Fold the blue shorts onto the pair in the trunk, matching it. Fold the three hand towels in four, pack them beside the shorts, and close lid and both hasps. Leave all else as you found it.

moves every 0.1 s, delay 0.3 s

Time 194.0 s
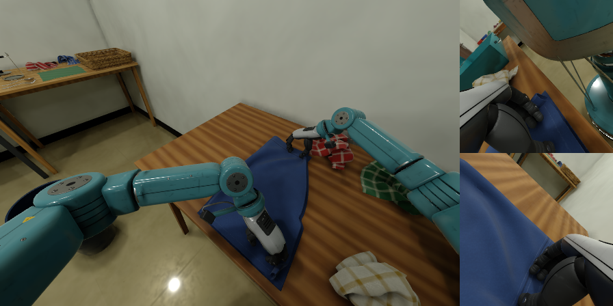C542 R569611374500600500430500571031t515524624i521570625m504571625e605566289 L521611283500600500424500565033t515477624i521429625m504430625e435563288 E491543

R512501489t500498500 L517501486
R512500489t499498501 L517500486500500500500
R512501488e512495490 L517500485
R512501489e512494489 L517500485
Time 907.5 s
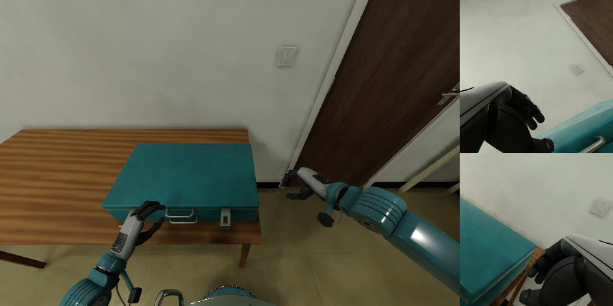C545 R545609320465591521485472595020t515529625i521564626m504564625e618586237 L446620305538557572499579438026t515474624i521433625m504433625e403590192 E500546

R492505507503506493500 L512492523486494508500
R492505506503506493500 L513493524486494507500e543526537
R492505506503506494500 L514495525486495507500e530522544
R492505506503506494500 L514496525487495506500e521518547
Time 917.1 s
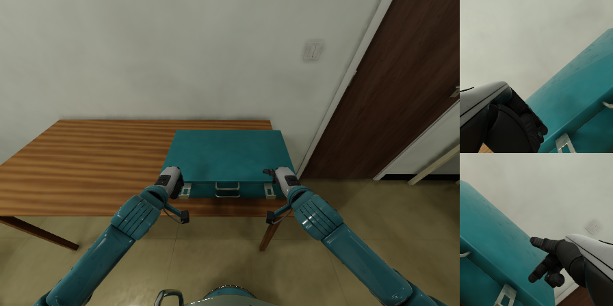C545 R538615328495593537499463593000t552587590i515560627m506544574e594604242 L458615328505592538501538407000t521456580i518453624m506456575e409606237 E500546

R499507499496500500500t480458489 L499508503499500500500
R499508500495501499500t478457489 L498509504499501501500
R498509500494501499500t478457489 L497510504
R498509499494500499500t480458489i496493498 L497511504499500501500
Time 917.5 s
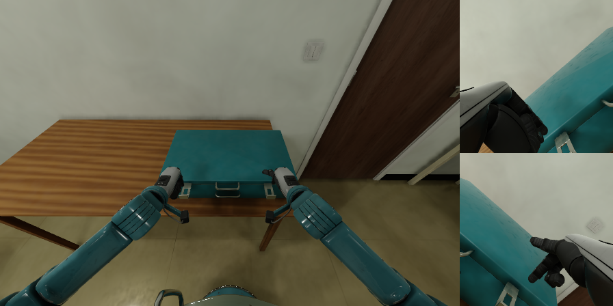C545 R538616328495594535499465594000t552587590i515559627m506544574e593604243 L458616329505593538501538407000t521456580i518453624m506456575e401601243 E500546

R499510499494500500500t480459490i496493498 L498511503
R499511500494501500500t480458489 L500511501499500500500
R499511500496501500500t479458490 L500511500
R499511499497500499500t479458489i496492498 L500511500499500500500
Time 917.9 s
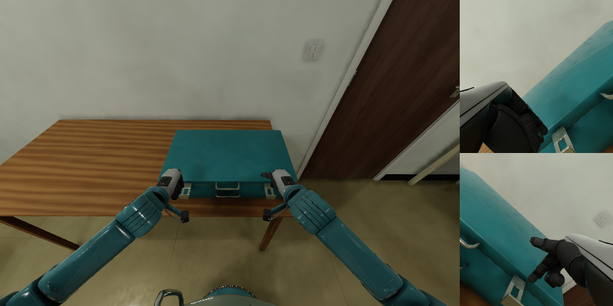C545 R537620327496596527500473596000t552587590i515560627m506544574e592604244 L457620330504593536500536407000t521456580i518453624m506456575e400600243 E500546

R500511499t479459490 L500511500
R500511499t478457489 L500511499
R500511499t479458490 L500512499
R500511498501500500500t479459490 L500512498
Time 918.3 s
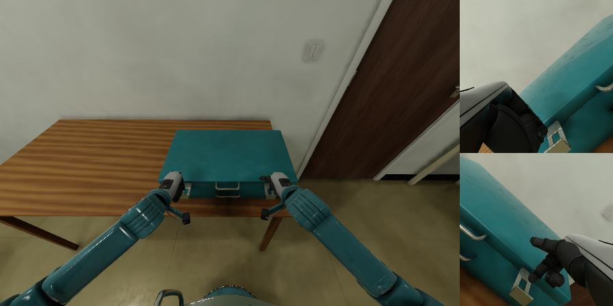C545 R537625327497598521500479598000t552587590i515560628m506544574e590605245 L457625330504594535500535406000t521456580i518453624m506456575e401601242 E500546

R501512498503500500500t478457489 L500511498503500500500
R500512497506500500500t478457489 L500510497506500500500
R500511497508500500500t479458489 L500510497508500500500
R500511497508500500500t479459490i496492498 L500510497508500500500
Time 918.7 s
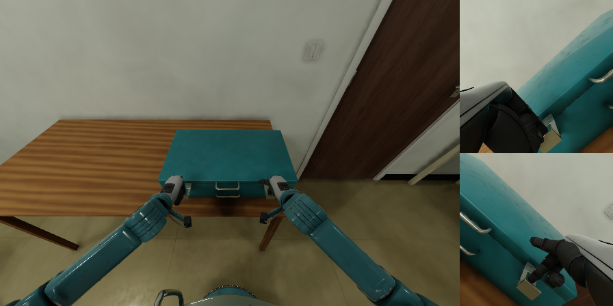C545 R537630326497597522500478597000t552587590i515559627m506544574e590605243 L457630330504594535500535406000t521456580i518453624m506456575e402602240 E500546

R501511498508500500500t478457488 L500510498508500500500
R500510499508500500500t479459490i496491497 L500510499508500500500
R500510500508500500500t479458489 L500510500508500500500i499499500
R499509500508500500500t478457489 L500509500508500500500e506503488
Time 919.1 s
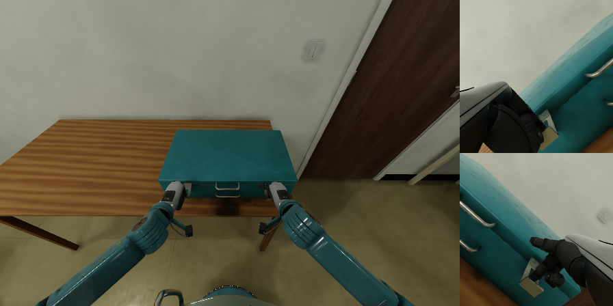C545 R537634326497595532500468595000t552587590i515559627m506544574e591606236 L457634329504589545500545411000t521456580i518453624m506456575e403603234 E500546

R500508500508500500500t479459490i496492497 L500508500508500500500
R500508500508500500500t479458490i496491497 L500507500508500500500
R501508500508500500500t480459490i497492497e496501489 L500506500508500500500
R500507500508500500500t478457489i497491497e495501490 L500506500508500500500i500498501
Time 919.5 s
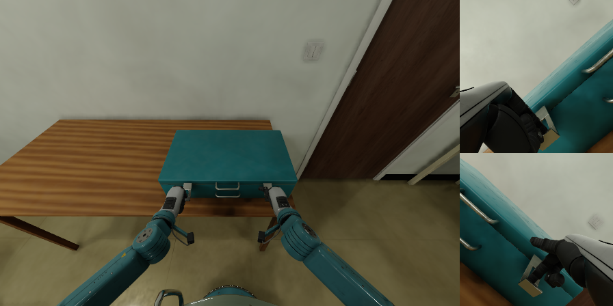C545 R537638326497590543500457590000t552587590i515557627m506544574e590607231 L457637329504583555500555417000t521456580i517454624m506456575e406605228 E500546

R500506501508500500500t478457489i497490496e493502490 L500506501508500500500
R500506501508500500500t480458490i497490496e491503490 L499506501508500500500
R500506501508500500500t480459490i497490496e490503490 L500506501508500500500
R500506502508500500500t478457488i497491497e489503491 L500506501508500500500i499499500
